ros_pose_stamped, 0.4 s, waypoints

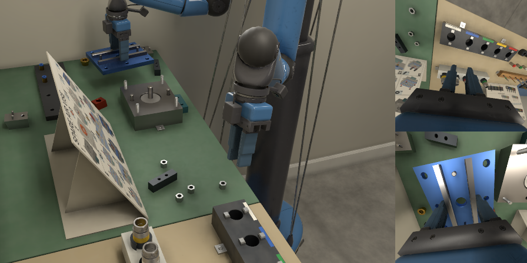R 331 -299 976, 0 -1 -100, -5 100 -1, 66. L 367 483 1104, 20 18 -96, -2 98 18, 24. Base. Camera 829 1117 1711, -41 -71 -58, -88 47 4
right_pose: {position: {x: 0.3307, y: -0.2995, z: 0.9757}, orientation: {x: 0.027, y: -1.000, z: 0.003, w: 0.001}}
right_gripper: {position: 0.0658}
left_pose: {position: {x: 0.3665, y: 0.4826, z: 1.1038}, orientation: {x: -0.001, y: 0.991, z: 0.091, w: 0.099}}
left_gripper: {position: 0.0242}
base: {forward: 0.0000, left: 0.0000, turn_left: 0.000}

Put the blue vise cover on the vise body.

right_pose: {position: {x: 0.3250, y: -0.2300, z: 0.9997}, orientation: {x: 0.256, y: -0.967, z: 0.001, w: 0.001}}
right_gripper: {position: 0.0537}
left_pose: {position: {x: 0.3660, y: 0.4832, z: 1.1035}, orientation: {x: -0.001, y: 0.991, z: 0.091, w: 0.099}}
left_gripper: {position: 0.0240}
base: {forward: 0.0000, left: 0.0001, turn_left: 0.000}
